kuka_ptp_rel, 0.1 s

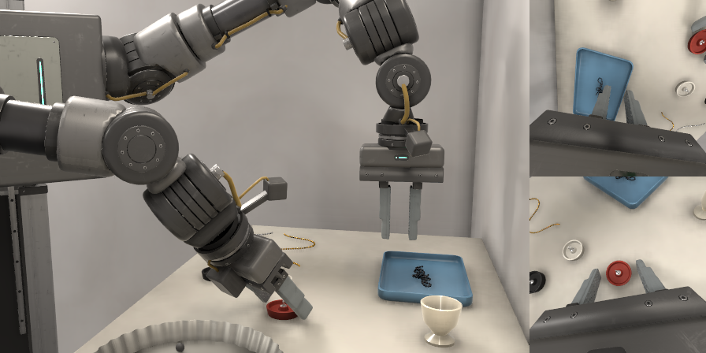R joints 83 -20 -99 53 -42 16 -111, 491 295 20, -12 66 -74, 98 17 0, 64. L joints -47 135 21 98 -51 24 91, 506 482 90, 0 1 -100, -68 -73 -1, 26. Torso joints 637. Camera 1077 -74 298, -85 50 -17, 51 86 -1

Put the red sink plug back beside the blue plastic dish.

R: PTP_REL {A1 0.60, A2 0.69, A3 0.55, A4 1.30, A5 -0.39, A6 -0.28, A7 0.49}
L: PTP_REL {A1 -0.06, A2 0.86, A3 1.35, A4 2.05, A5 0.02, A6 -0.63, A7 2.78}
L: GRIP(38.1)
